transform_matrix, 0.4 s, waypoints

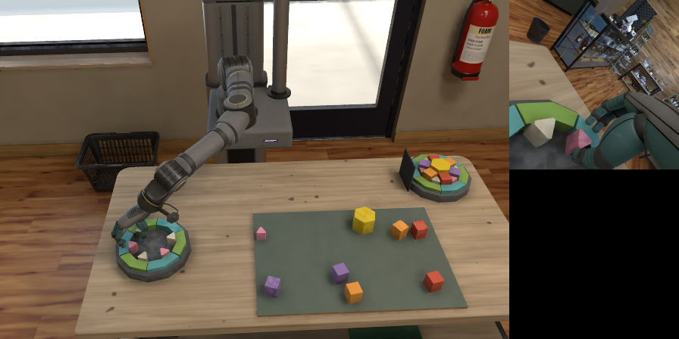R 631 -273 61, 3 -10 -99, 28 -96 11, 33, tips 13 17 105, 20 62 106, 5 62 106. Base. Camera 1418 24 974, -75 2 -66, 4 100 -1
matrix: 0.961 0.275 0.027 0.631 0.277 -0.956 -0.102 -0.273 -0.002 0.105 -0.994 0.061; gripper: 0.033; thumb: 0.013 0.017 0.105; index: 0.020 0.062 0.106; middle: 0.005 0.062 0.106
base: 0.000 0.000 0.000

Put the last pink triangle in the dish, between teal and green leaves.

matrix: 0.788 0.615 0.023 0.616 0.616 -0.787 -0.037 -0.167 -0.005 0.043 -0.999 0.083; gripper: 0.037; thumb: 0.013 0.015 0.105; index: 0.020 0.064 0.106; middle: 0.005 0.064 0.106
